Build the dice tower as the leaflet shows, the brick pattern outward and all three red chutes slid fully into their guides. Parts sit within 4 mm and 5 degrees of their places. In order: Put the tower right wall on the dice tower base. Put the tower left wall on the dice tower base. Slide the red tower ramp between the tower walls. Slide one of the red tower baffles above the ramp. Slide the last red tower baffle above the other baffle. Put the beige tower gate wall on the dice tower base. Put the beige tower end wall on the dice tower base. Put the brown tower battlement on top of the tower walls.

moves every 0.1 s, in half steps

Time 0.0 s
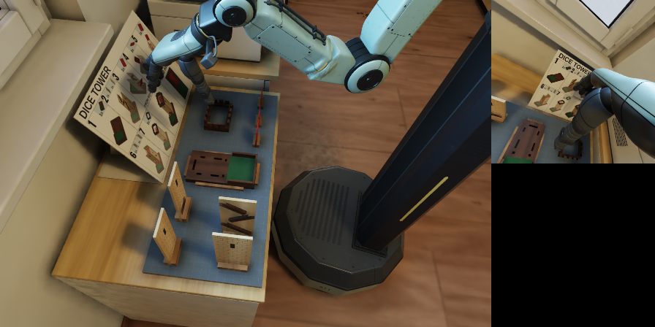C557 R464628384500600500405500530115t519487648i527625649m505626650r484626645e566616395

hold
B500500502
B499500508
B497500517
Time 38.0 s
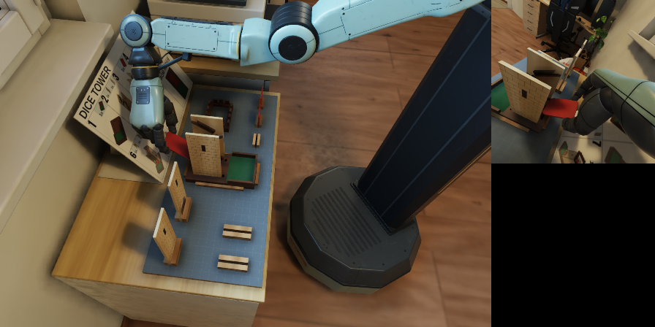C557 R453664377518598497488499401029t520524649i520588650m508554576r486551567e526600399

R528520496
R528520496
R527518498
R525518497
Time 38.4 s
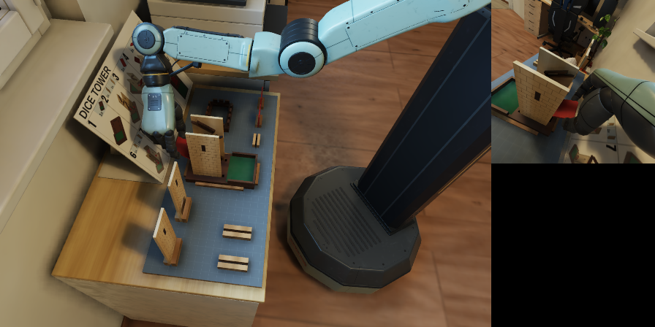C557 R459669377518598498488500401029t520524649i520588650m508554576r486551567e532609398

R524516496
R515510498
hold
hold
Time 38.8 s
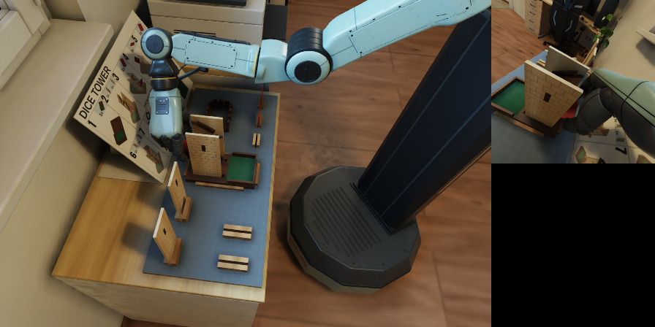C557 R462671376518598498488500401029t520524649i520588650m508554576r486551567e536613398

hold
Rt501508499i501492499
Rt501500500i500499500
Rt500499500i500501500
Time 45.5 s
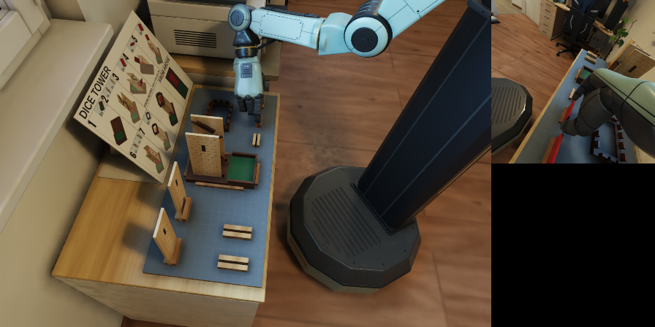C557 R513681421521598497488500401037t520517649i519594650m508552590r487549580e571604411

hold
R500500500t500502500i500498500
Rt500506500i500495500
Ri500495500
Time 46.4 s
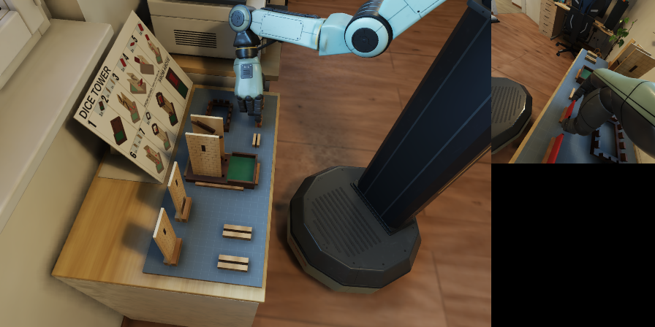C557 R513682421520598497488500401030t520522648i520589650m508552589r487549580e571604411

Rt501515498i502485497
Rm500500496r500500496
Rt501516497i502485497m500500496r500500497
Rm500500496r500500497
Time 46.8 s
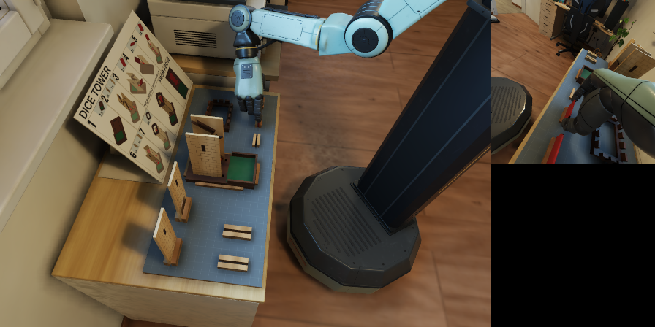C557 R513682421520598497488500401028t520523648i520588650m508552584r487549575e571604411

Rm500500496r500501497
R500496500m500500496r500501497
R500478500
R501458498m500500497r500501497
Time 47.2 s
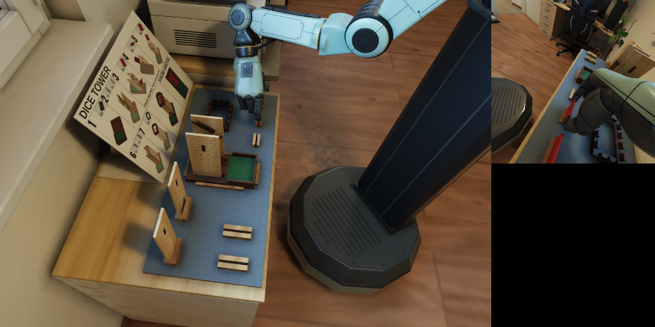C557 R513679421520598497488500401028t520524648i520588650m508552579r487550571e572604411

R499450490501500506500
R496452479502500513500m500501498r500501497
R494456464504500521500
R493458451504500528500
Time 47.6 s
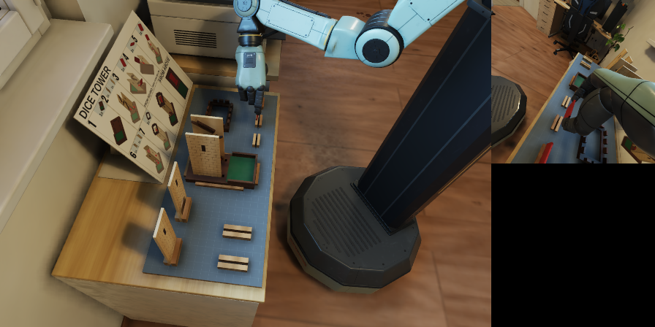C557 R512669417510599499488501401028t520524648i520588650m508553576r486551568e579608406

R491456443502500534500
R489452437502500539500
R489448430504500543500
R488448420504500547500
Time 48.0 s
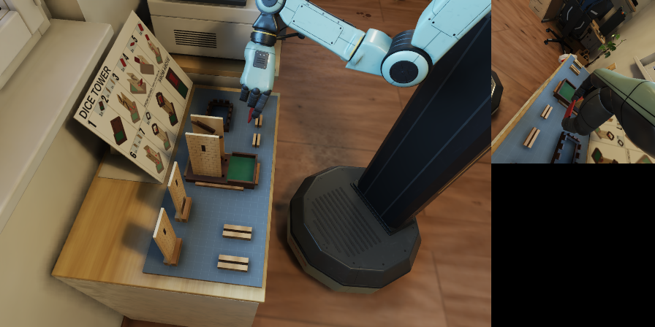C557 R508658403482598503488501401028t520524648i520588650m508553576r486551567e594613396

R485450411505498550500
R484462408505498550500
R483480410503500544500
R484496420503500537500
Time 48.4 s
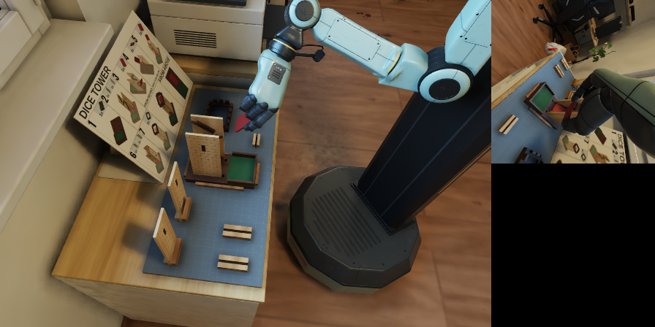C557 R504650384450586507488501401028t520524648i520588650m508553576r486551567e612615387

R485504432502500532500
R487510452501500524500
R489512472500498519500
R492510486500498512500
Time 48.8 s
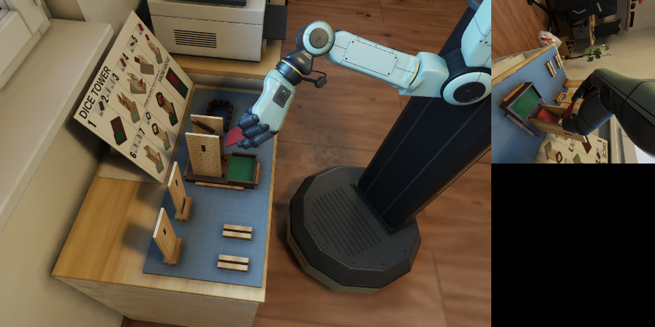C557 R500651373435576508488500401028t520524648i520588650m508553576r486551567e621615386

R496506495499500506500
hold
hold
R488508500499498502500
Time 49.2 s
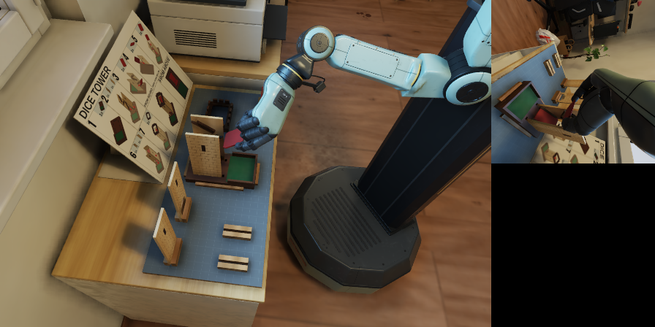C557 R500651372433574508488500401028t520524648i520588650m508553576r486551567e622615386

R477516502
R472518504499500502500
R472518504
R475518503
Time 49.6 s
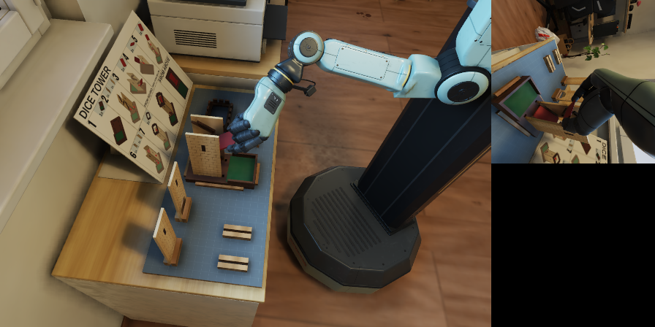C557 R494655373432573507489499401028t520524648i520588650m508553576r486551567e617615386

R477516502
R487508502
R497502501
R500500500
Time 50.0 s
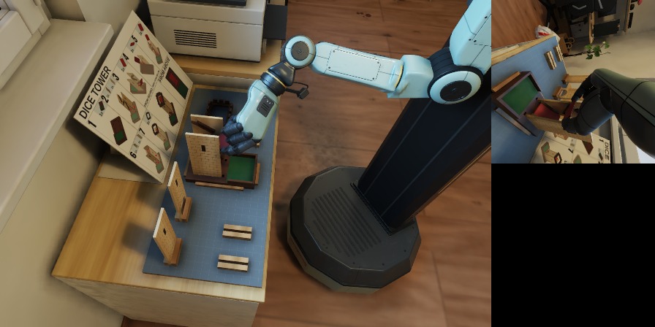C557 R491657373432573507489499401028t520524648i520588650m508553576r486551567e614615387

hold
Rt501512498i501489498
Rt500504500i500496500
Rt500499500i500501500
hold
Rt500499500
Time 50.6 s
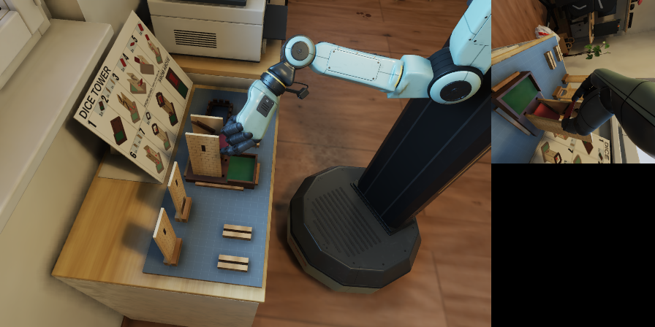C557 R491657373432573507489499401031t520522649i520590650m508553576r486551567e614615387

Ri500501500
Rt500497500i500503500
Rt500494500i500506500m500499504r500499503
Rt500495500m500500507r500498507
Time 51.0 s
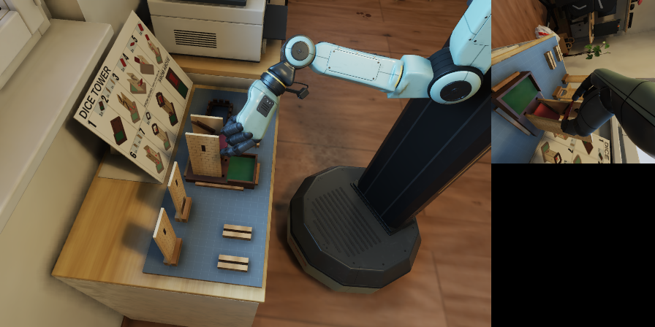C557 R491657373432573507489499401037t519518649i520594650m508553579r487550569e614615387

Rm500500507r500498509
Rm500500507
Rm500499506r500499505
hold
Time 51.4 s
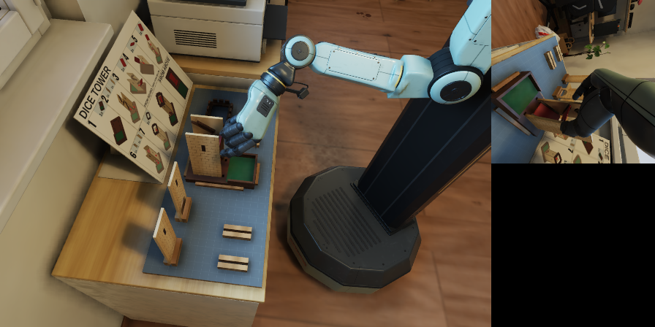C557 R491657373432573507489499401039t520516649i520596650m508552588r487548578e614615387

Rm500500503r500500502
hold
Rr500500501
hold
R503500502
R521498508
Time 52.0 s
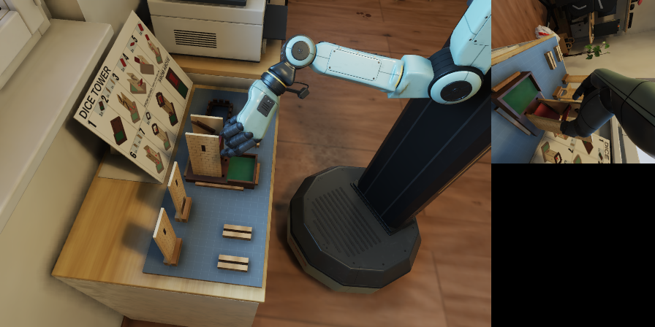C557 R492657373432573507489499401039t520516649i520596650m508552590r487548580e614615387

R538498519t500499500i500501500
R543502533
R541508551501500503500i500501500
R539518571
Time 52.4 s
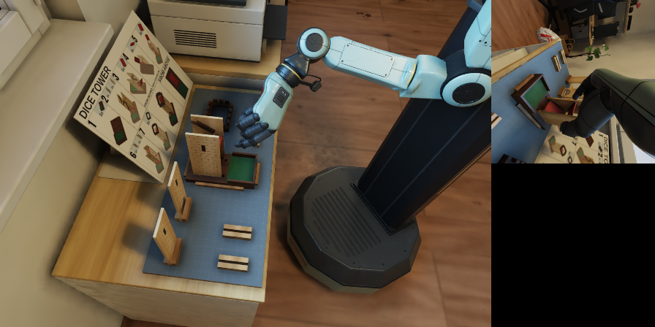C557 R501658383431572506489498401040t520515649i520597650m508552590r487548580e621615385

R538524587502500504500
R537526596502500504500
R538528599502502504500
R538528599502502504500
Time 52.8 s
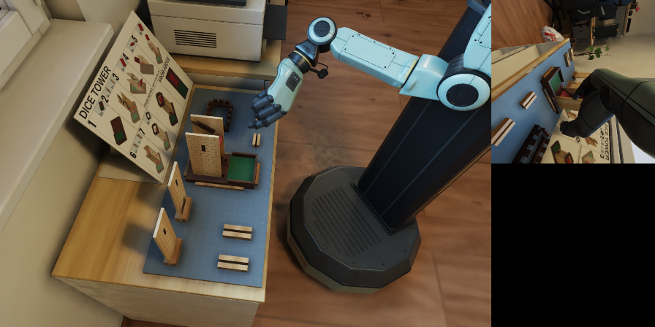C557 R509664403428569506489498401041t520515649i520597650m508552590r487548580e621615382

R539530601503502502500
R540530602503502502500
R540528602503500502500
R537526596503500502500
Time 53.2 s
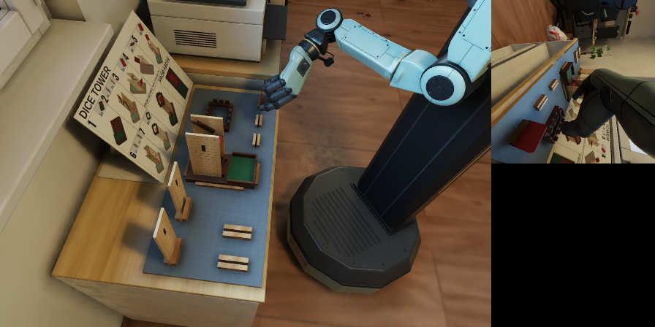C557 R518670426426566507490499401041t520515649i520597650m508552590r487548580e614615385

R535524588503502502500
R528520569
R519514549503502499500
R511508528
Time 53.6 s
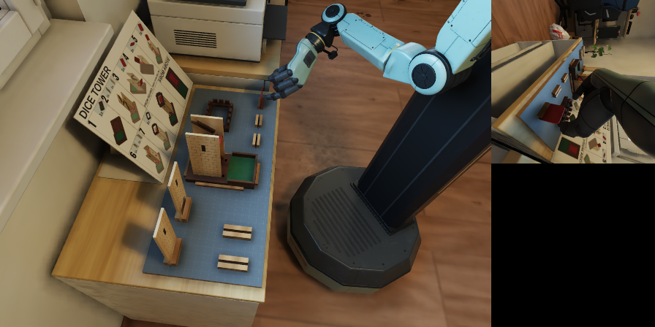C557 R523673439424565508489500401041t520515649i520597650m508552590r487548580e609615392

R504504512
hold
R499500502
hold
hold
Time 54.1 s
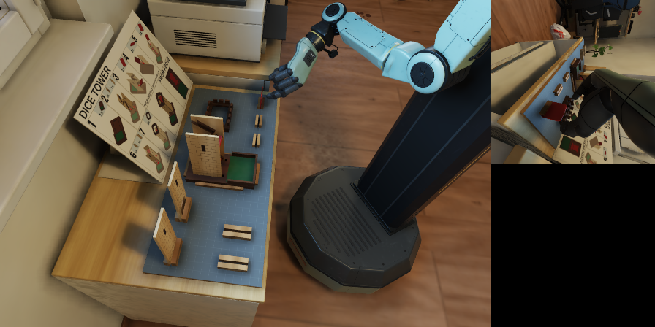C557 R524674440425565509489500401041t520515649i520597650m508552590r487548580e608615393

R486518501t500502500i500499500
R473534502t500503500i500497500m500500499
R471538505t500508500i500493500m500500497r500500497
R475532506t500501500i500499500m500501500r500501500
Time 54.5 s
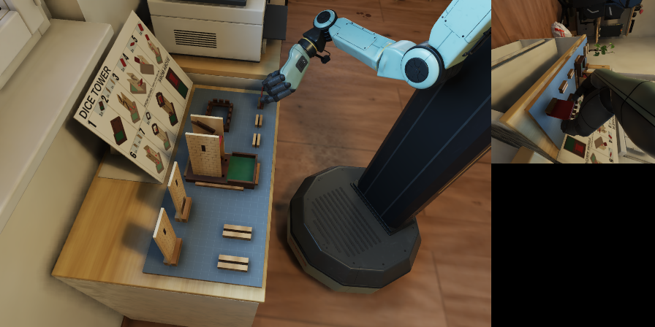C557 R518681441425565508489500401034t520520649i520592650m508553588r487548578e606615397

R485520502i500502500m500500501r500500501
hold
hold
Rt500502500i500498500
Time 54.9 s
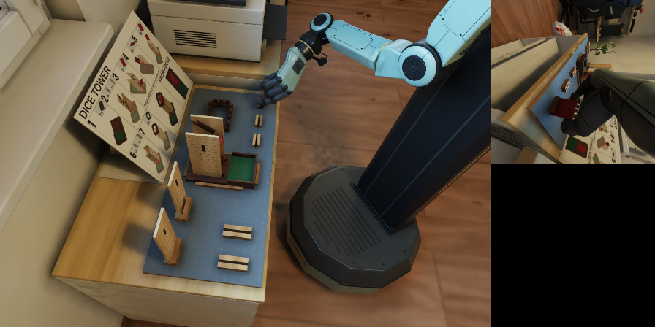C557 R517682441425565509489500401037t520518649i520595650m508553589r487548580e605614398

R500502500t500505500i500494500
Ri500491500
Rt500504500i500495500
Rt500504500i500499500
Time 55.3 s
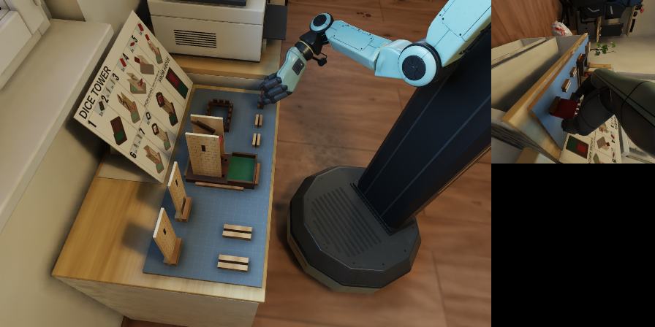C557 R517682441425566509489500401030t519521649i520589650m508552589r487548580e605614398

Ri500496499m500500499r500500499
Rt501510498i501490498m500500496r500500497
Rt501514497i502484497r500500496
Rm500500496r500500496
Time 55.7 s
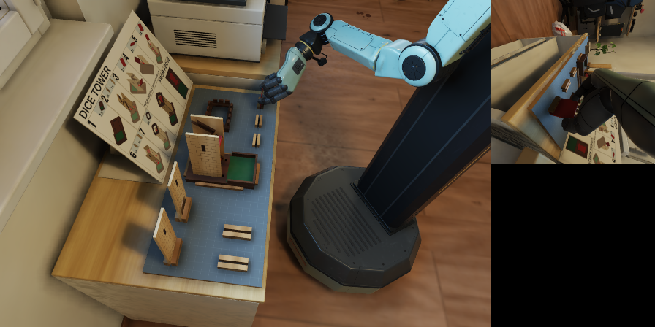C557 R517682441425566509489500401028t520523648i520588649m508552586r487548577e605614398

Rt501515498i502484498m500500496r500500496
Ri502485498m500500496r500500497
Rm500500496r500500497
Rm500500496r500501497
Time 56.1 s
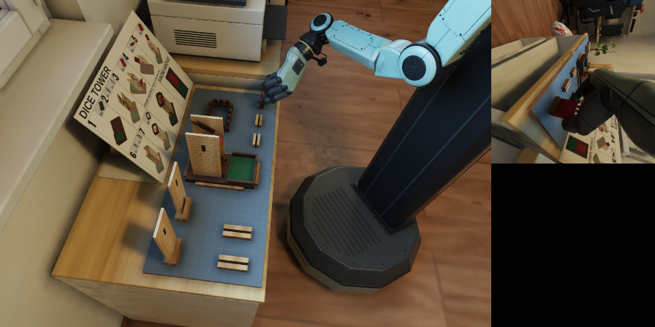C557 R517682441425566509489500401028t520523649i520588650m508553581r487548572e605614398

R500496500
R498474499m500500497r500501497
R497454498499500497500
R486448492499500494500m500501498r500501498
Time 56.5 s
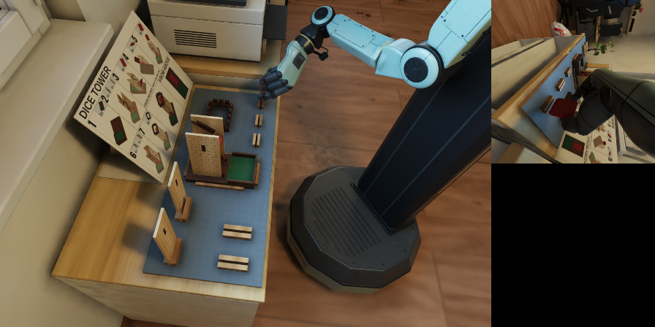C557 R516676440426567509488500401028t520523649i520588650m508553577r487550569e605615397

R470452484499500490500
R445452471497500482500m500501499r500502499
R425450461496500476500
R412446453496500472500
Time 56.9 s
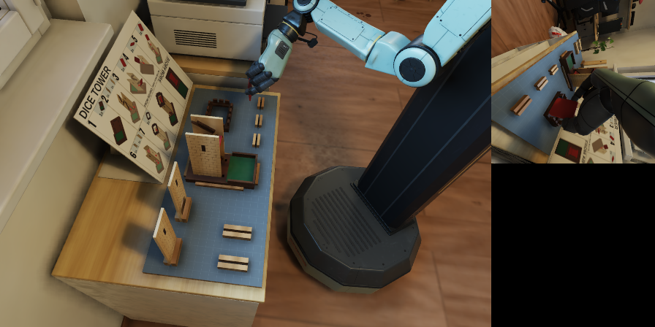C557 R504665433437577508488501401029t520523649i520588650m508554576r487552568e602614398

R403442447496500469500
R400438445494498468500
R400440445492498467500
R403442447494500468500
